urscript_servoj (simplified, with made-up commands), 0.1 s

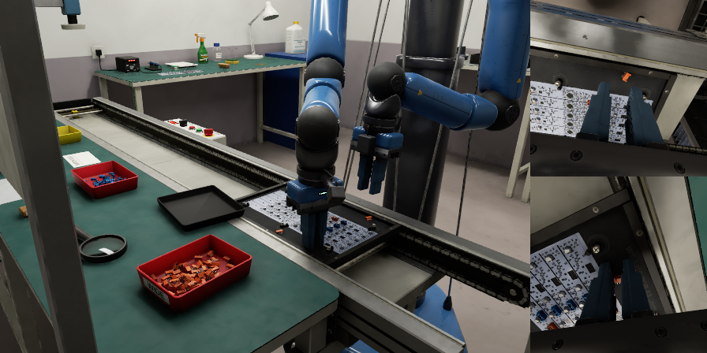R joints -30 28 62 0 -90 144, 530 49 795, 0 0 -100, 92 -39 -1, 13. L joints -30 -10 122 -2 -106 19, 348 71 854, 10 -2 -99, 17 99 0, 21. Torso joints 692. Base. Camera 1154 443 1215, -72 -59 -37, -64 77 0
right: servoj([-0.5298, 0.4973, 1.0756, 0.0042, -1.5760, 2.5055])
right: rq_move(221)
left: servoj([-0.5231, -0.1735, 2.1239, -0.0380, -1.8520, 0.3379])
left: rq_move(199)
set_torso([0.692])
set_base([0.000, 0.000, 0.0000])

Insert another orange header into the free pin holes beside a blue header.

right: servoj([-0.5298, 0.4957, 1.0935, 0.0041, -1.5920, 2.5057])
right: rq_move(255)
set_base([0.000, 0.000, 0.0001])
